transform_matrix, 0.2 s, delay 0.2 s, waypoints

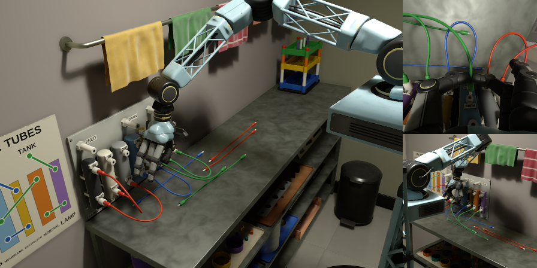R 673 459 162, 4 13 -99, -21 97 11, 0, tips 0 -11 158, 30 95 177, 0 13 160, -30 95 176. Base. Camera -222 1161 867, 62 -64 -46, -73 -68 -4
matrix: -0.977 -0.210 0.041 0.673 -0.203 0.971 0.126 0.459 -0.067 0.115 -0.991 0.162; gripper: 0.000; thumb: 0.000 -0.011 0.158; index: 0.030 0.095 0.177; middle: 0.000 0.013 0.160; ring: -0.030 0.095 0.176
base: 0.000 0.000 0.000

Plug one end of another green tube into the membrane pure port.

matrix: -0.985 -0.160 0.058 0.687 -0.151 0.980 0.130 0.473 -0.077 0.119 -0.990 0.148; thumb: 0.000 -0.004 0.154; middle: 0.000 0.002 0.154
